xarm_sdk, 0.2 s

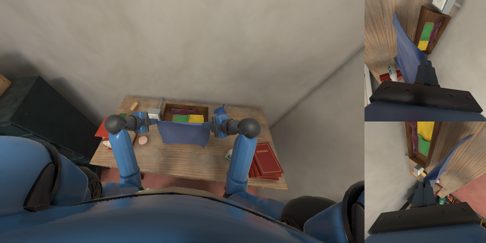R 446 -74 356, 43 58 -69, -69 -28 -67, 4. L 447 199 340, 59 -39 -71, 80 16 57, 3. Base. Camera 101 8 885, 55 7 -83, 12 -99 0
right.set_servo_cartesian([446.2, -73.9, 355.6, -136.1, 15.9, -52.8])
right.set_gripper_position(40)
left.set_servo_cartesian([446.8, 198.7, 340.2, 141.0, 24.1, 83.0])
left.set_gripper_position(29)
base.move(0.0, 0.0, 0.0)

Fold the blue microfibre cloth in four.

right.set_servo_cartesian([446.4, -74.6, 356.0, -136.2, 15.7, -53.0])
right.set_gripper_position(43)
left.set_servo_cartesian([446.9, 199.0, 340.7, 140.9, 24.1, 83.0])
left.set_gripper_position(32)
